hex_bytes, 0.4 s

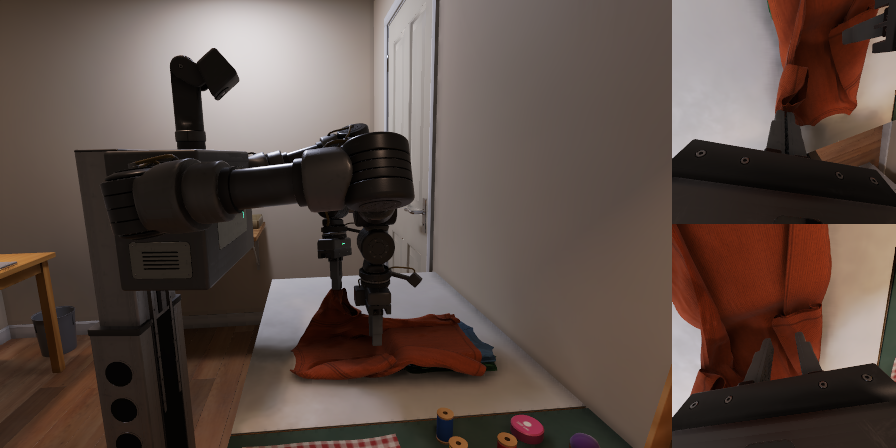R 78 394 766, 0 100 1, 7 1 -100, 32. L -5 331 924, 2 98 -19, -42 -17 -89, 2. Base. Camera 468, 0 18 98, 100 2 0

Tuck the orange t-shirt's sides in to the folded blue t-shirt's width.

7FD7B782A7E27FD801B697E07E37FA7EF80D82DFFF800800800
